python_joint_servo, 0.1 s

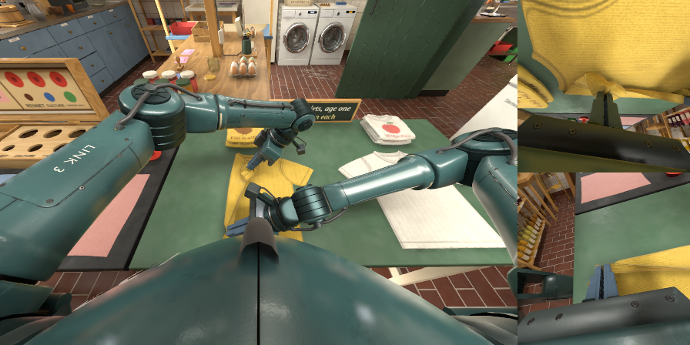R joints 79 34 -111 130 -136 26 26, 270 65 37, 0 78 -62, 100 0 -1, 3. L joints 89 -8 -106 61 86 -109 -33, 474 22 56, -2 58 -82, -98 15 13, 4. Torso joints 353. Base. Head 0 50. Camera 106 0 456, 64 0 -77, 0 -100 0
right.servo_j([1.372, 0.586, -1.944, 2.272, -2.381, 0.457, 0.461])
right.gripper.move(0.003)
left.servo_j([1.560, -0.145, -1.857, 1.068, 1.496, -1.900, -0.568])
left.gripper.move(0.004)
torso.move(0.353)
base.move(0.000, 0.000, 0.000)
head.move(-0.001, 0.872)

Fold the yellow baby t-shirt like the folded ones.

right.servo_j([1.304, 0.645, -1.939, 2.262, -2.440, 0.365, 0.425])
right.gripper.move(0.000)
left.servo_j([1.513, -0.279, -1.915, 0.866, 1.463, -1.935, -0.639])
left.gripper.move(0.005)
